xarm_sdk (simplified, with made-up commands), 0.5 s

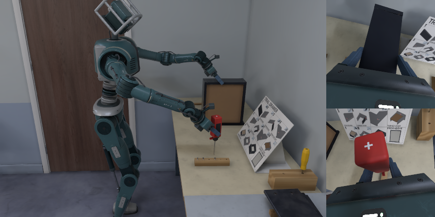R 558 -439 194, 68 26 -69, 34 -94 -2, 42. L 685 99 304, 66 -1 -75, -2 -100 0, 95. Base. Camera 283 -1734 829, 1 93 -36, 100 -2 -1
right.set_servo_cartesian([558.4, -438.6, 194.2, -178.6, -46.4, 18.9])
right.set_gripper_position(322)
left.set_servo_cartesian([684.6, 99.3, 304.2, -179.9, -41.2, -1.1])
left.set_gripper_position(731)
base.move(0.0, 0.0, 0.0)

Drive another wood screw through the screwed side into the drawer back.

right.set_servo_cartesian([562.5, -437.3, 186.0, -178.7, -46.5, 18.9])
right.set_gripper_position(247)
left.set_servo_cartesian([683.9, 100.2, 304.1, -180.3, -40.9, -0.6])
left.set_gripper_position(657)
base.move(0.0, -0.1, 0.0)
